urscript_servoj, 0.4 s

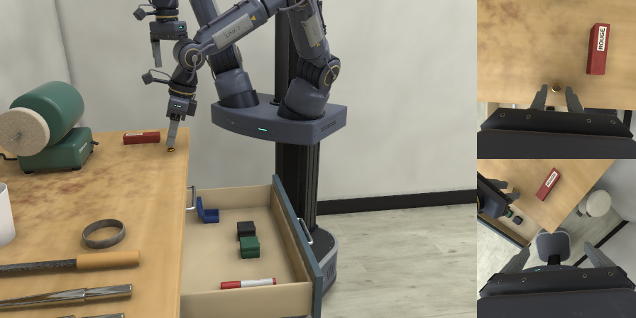R joints -32 23 -4 86 -16 80 32, 439 -80 476, 0 0 -100, 0 -100 0, 110. L joints -9 45 9 82 -23 46 -18, 581 56 315, 20 -21 -96, -72 -70 0, 36. Torso joints 504. Camera 1185 796 647, -70 -59 -39, -63 77 -3
servoj([-0.5511, 0.4085, -0.0724, 1.5033, -0.2843, 1.4047, 0.5542]) # right
rq_move(0) # right
servoj([-0.1601, 0.7892, 0.1535, 1.4235, -0.4043, 0.8090, -0.3128]) # left
rq_move(173) # left
set_torso([0.504])

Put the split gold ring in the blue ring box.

servoj([-0.1593, 0.8291, 0.1432, 1.4194, -0.4130, 0.7706, -0.3073]) # left
